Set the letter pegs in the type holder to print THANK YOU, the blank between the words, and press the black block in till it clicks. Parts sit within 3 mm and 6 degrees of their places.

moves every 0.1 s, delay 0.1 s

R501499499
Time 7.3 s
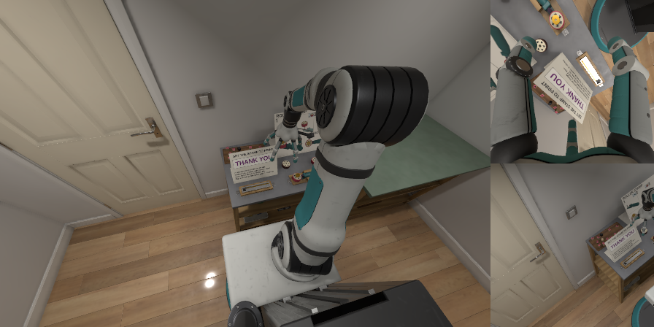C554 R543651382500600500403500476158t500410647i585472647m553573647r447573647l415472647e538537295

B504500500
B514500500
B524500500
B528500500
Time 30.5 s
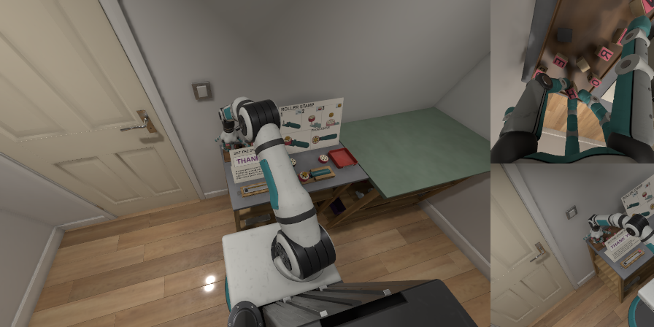C554 R474690418500600500474500404021t500481646i607466635m511515647r489515647l393465634e507576338

R511444493500519500500
R513442492500523500500
R514445490500529500500
R515451487499536500500
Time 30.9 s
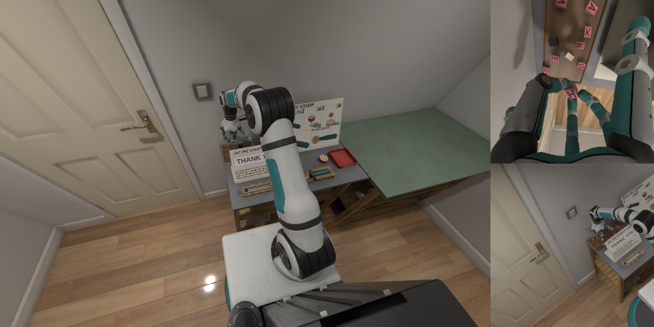C554 R479666415500600501445501417021t500481646i607466635m511515647r489515647l394465635e512563329

R517463482499543500500
R518475477499548500500
R518485474499551500500
R518490473500551500500
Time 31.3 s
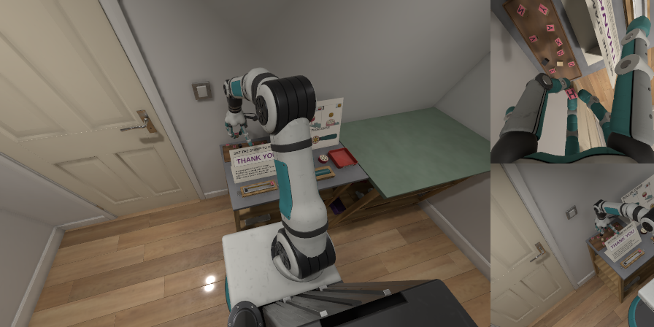C554 R486652407500600500405500468021t500481646i607466635m511515647r489515647l394465635e517552319

R519494472500551500500
R519497472499551500500
R518499472499551500500
R517501472499551500500
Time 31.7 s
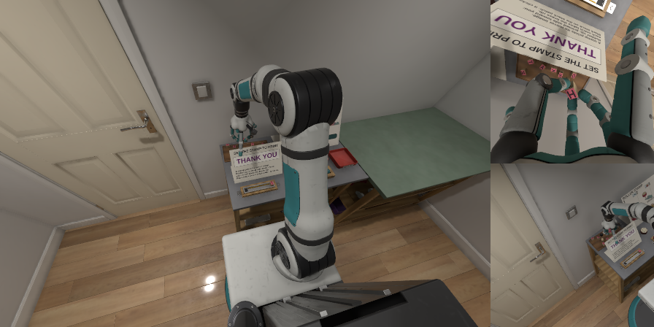C554 R493651396500600500410500543021t500481646i607466635m511515647r489515647l394465635e522544309

R518503472500551500500
R518506472500551500500
R518508472499551500500i502499498m500498499
R517509473499551500500
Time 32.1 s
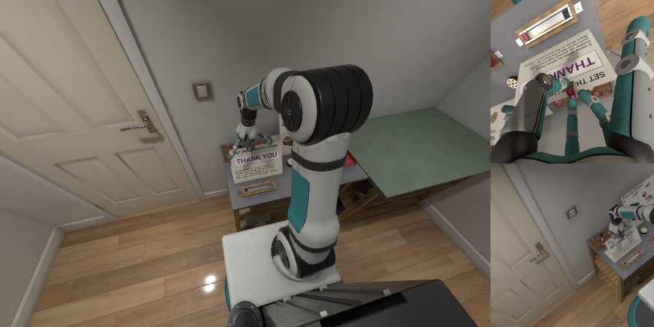C553 R500653384500600500465500594021t500481646i607466635m511515647r489515647l394465635e526539300

R517510474500551500500
R518511474500551500500
R518512474499551500500
R517512474499551500500
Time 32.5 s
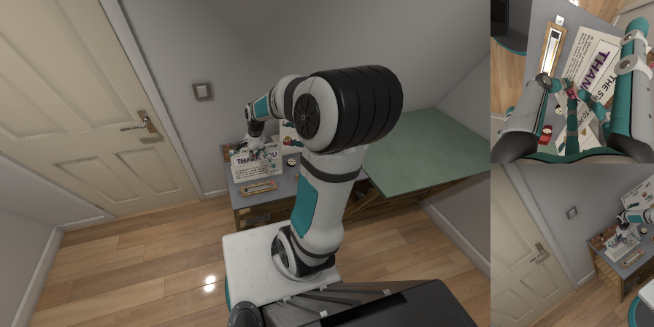C553 R508658373500600500539500592021t500481646i606466636m511514646r489515647l394465635e529536293

R517512475500551500500
R517513476500551500500m499500500
R516515478500551500500
R516517480500550499500
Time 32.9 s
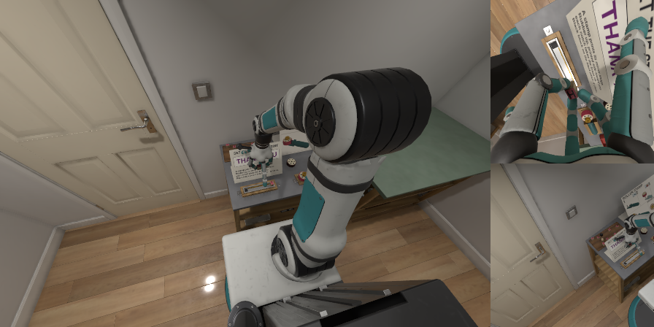C553 R515664362499600500592501539021t500481646i606466636m511514646r489515647l394465635e531534288

R515520485500550499500
R513523491500551500500
R511528500500550500500
R510532506500547500500
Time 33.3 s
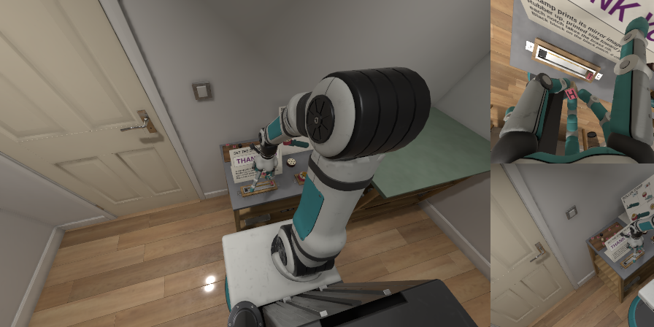C553 R520673358500600500594500465021t500481646i606466636m511514646r489515647l394465635e532535289

R507531511500540500500
R505528512500533500500
R504523511501526500500
R503518509501520500500
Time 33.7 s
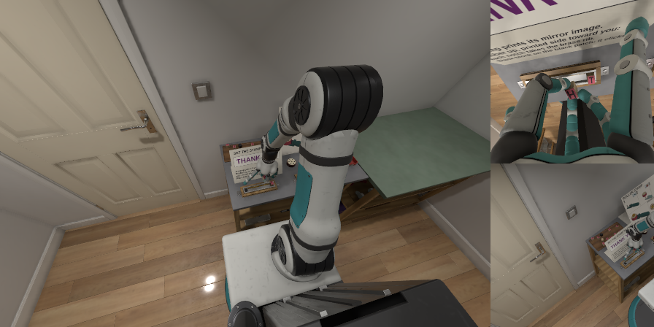C554 R523685361500600499564499423021t500481646i605466636m511514646r489515647l394465635e531540303

R503512505501514500500
R502507503500508500500
R501502502500503500500m498500500r502497499
hold
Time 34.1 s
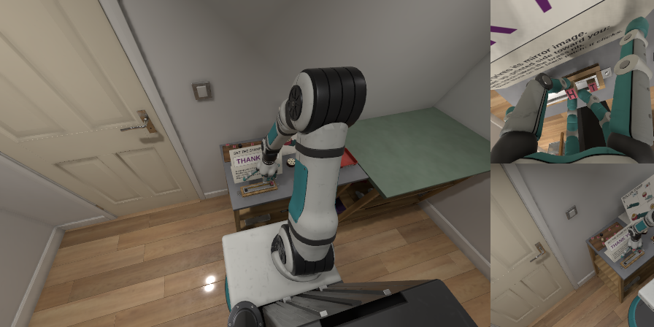C554 R524691364500600500545500411021t500481646i605466636m511514646r489515647l394465635e531543310

R501499499501500500500
hold
hold
hold
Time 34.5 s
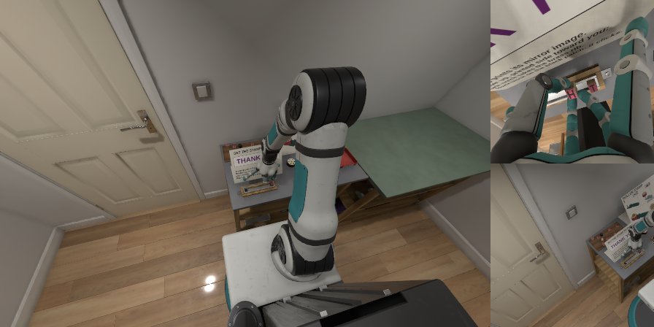C553 R524691365500600500544500410021t500481646i605466636m510514647r489515647l394465635e531543310

R501500497
R501500495500499500500
R501502491500498500500
R502504488499497500500
R502507488499496500500
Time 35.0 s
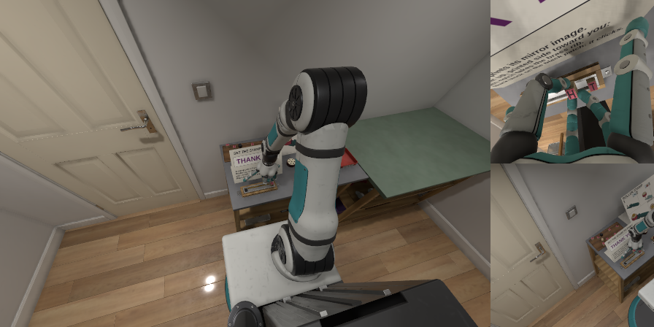C554 R524692363500600500546500411021t500481646i605466636m510514647r489515647l394465635e531543309

R502508491
R501506494500498501500
R501504497
R501503498
